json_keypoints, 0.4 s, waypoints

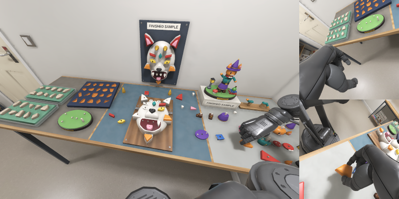R 148 -544 71, 0 0 -100, 4 100 0, 16, tips 15 25 124, 16 68 125, 6 44 64, -10 41 57, -22 41 52. L 273 417 225, 0 0 -100, -100 0 0, 24, tips 15 -20 124, 15 -74 125, 6 -44 74, -10 -40 66, -21 -39 59. Base. Camera 87 -31 551, 69 -27 -68, -35 -94 1
{"right": {"points": [147.4, -543.8, 190.8, 147.2, -561.8, 70.8, 148.7, -526.0, 70.8], "thumb": [14.8, 24.9, 123.7], "index": [15.9, 67.8, 125.1], "middle": [6.4, 43.7, 63.6], "ring": [-9.7, 40.8, 57.2], "little": [-21.5, 40.9, 51.7]}, "left": {"points": [272.5, 417.4, 345.4, 250.3, 417.5, 225.4, 294.8, 417.5, 225.4], "thumb": [14.9, -19.5, 124.2], "index": [15.2, -74.3, 125.1], "middle": [6.3, -43.7, 74.3], "ring": [-10.0, -40.0, 66.0], "little": [-21.4, -39.1, 59.4]}, "base": [0.0, 0.0, 0.000]}

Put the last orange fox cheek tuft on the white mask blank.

{"right": {"points": [194.5, -497.0, 260.1, 190.5, -506.7, 140.1, 198.9, -487.5, 140.1], "thumb": [15.3, 32.6, 122.3], "index": [16.9, 58.8, 123.0], "middle": [6.4, 44.7, 62.8], "ring": [-10.2, 42.6, 55.9], "little": [-21.2, 41.0, 51.5]}, "left": {"points": [272.0, 417.9, 345.4, 250.0, 417.8, 225.4, 294.4, 417.8, 225.4], "thumb": [14.6, -19.5, 124.2], "index": [15.6, -74.1, 125.2], "middle": [6.3, -43.7, 75.0], "ring": [-10.0, -40.0, 65.3], "little": [-20.7, -38.6, 59.5]}}
